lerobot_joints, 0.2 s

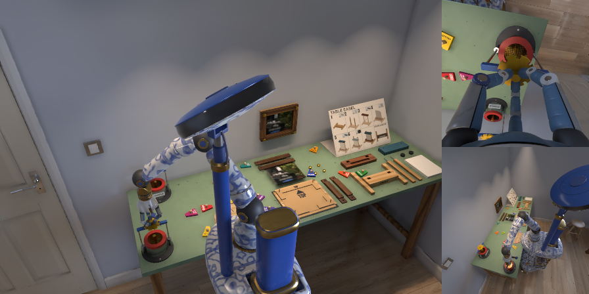R joints -33 29 32 104 -19 52 6, 295 383 197, 0 0 -100, 37 93 0, 12, tips 0 -12 146, 12 7 146, -13 8 146. Torso joints 578. Base. Camera -850 399 1337, 78 -25 -57, -34 -94 -5
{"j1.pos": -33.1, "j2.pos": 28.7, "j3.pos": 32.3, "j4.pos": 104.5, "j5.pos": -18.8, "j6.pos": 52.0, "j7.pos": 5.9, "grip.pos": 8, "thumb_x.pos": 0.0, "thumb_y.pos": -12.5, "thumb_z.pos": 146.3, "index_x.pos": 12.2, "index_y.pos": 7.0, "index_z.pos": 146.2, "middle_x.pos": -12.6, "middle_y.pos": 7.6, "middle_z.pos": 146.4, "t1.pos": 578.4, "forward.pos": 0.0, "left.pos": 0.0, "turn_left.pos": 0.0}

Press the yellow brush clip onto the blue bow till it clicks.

{"j1.pos": -33.2, "j2.pos": 29.0, "j3.pos": 32.1, "j4.pos": 104.6, "j5.pos": -19.0, "j6.pos": 51.6, "j7.pos": 6.1, "grip.pos": 0, "thumb_x.pos": 0.0, "thumb_y.pos": -5.5, "thumb_z.pos": 143.3, "index_x.pos": 2.2, "index_y.pos": 3.0, "index_z.pos": 141.2, "middle_x.pos": -2.6, "middle_y.pos": 2.6, "middle_z.pos": 141.4, "t1.pos": 578.5, "forward.pos": 0.0, "left.pos": 0.0, "turn_left.pos": 0.0}
